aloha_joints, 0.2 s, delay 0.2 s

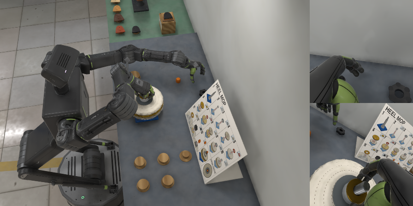R joints 128 5 -104 111 -93 85 -60, 399 42 961, 3 1 -100, 96 -27 2, 47, tips 15 13 124, 24 76 125, 6 74 125, -10 43 56, -22 42 51. L joints 80 19 -65 54 39 -74 77, 730 186 883, 19 -23 -95, -78 -63 0, 70, tips 15 -4 124, 24 -89 125, 6 -89 125, -10 -40 66, -21 -39 60. Torso joints 299. Base. Camera 336 -920 2182, 7 59 -80, 99 -15 -2
[1.398, 0.336, -1.127, 0.946, 0.677, -1.295, 1.337, 0.73, 0.015, -0.004, 0.124, 0.024, -0.089, 0.125, 0.006, -0.089, 0.125, -0.010, -0.040, 0.066, -0.021, -0.039, 0.060, 2.231, 0.079, -1.821, 1.935, -1.615, 1.484, -1.052, 0.49, 0.015, 0.013, 0.124, 0.024, 0.076, 0.125, 0.006, 0.074, 0.125, -0.010, 0.043, 0.056, -0.022, 0.042, 0.051, 0.299, 0.000, 0.000, 0.000]

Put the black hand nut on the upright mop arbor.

[1.398, 0.336, -1.127, 0.946, 0.677, -1.295, 1.337, 0.73, 0.015, -0.004, 0.124, 0.024, -0.090, 0.125, 0.006, -0.089, 0.125, -0.010, -0.040, 0.066, -0.021, -0.039, 0.060, 2.231, 0.080, -1.820, 1.934, -1.615, 1.484, -1.052, 0.62, 0.015, 0.010, 0.124, 0.024, 0.083, 0.125, 0.006, 0.084, 0.125, -0.010, 0.042, 0.061, -0.022, 0.041, 0.054, 0.299, 0.000, 0.000, 0.000]
